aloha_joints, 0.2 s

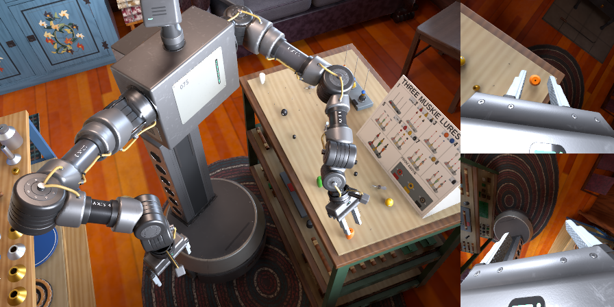R joints -41 122 21 131 -56 3 149, 366 -430 241, 0 0 -100, 0 -100 0, 110. L joints 76 9 -98 68 -52 -31 -49, 682 55 102, 51 -9 -86, -17 -99 0, 44. Torso joints 806. Base. Camera 857 -604 1355, -44 41 -80, 76 64 -9
[1.324, 0.150, -1.709, 1.183, -0.911, -0.548, -0.854, 0.40, -0.708, 2.136, 0.364, 2.288, -0.983, 0.057, 2.605, 1.00, 0.806, 0.000, 0.000, 0.000]

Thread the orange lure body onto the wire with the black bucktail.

[1.307, 0.147, -1.721, 1.163, -0.881, -0.547, -0.873, 0.40, -0.709, 2.138, 0.364, 2.287, -0.983, 0.058, 2.605, 1.00, 0.806, 0.000, 0.000, 0.000]
